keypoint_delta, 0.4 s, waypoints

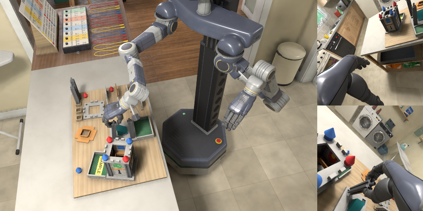R -247 1025 756, -14 99 8, -97 -12 -22, 17, tips 15 31 124, 23 63 125, 7 62 125, -10 42 56, -22 42 51. L 288 940 715, 0 100 0, 74 0 67, 96, tips 15 12 123, 21 -106 124, 4 -106 125, -13 -107 122, -28 -104 102. Base. Camera 1219, -3 77 64, 100 3 0

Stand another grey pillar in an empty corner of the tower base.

R498502498487498504515502508t501512496i499496499m500493497r500500500l500500500 B500500500
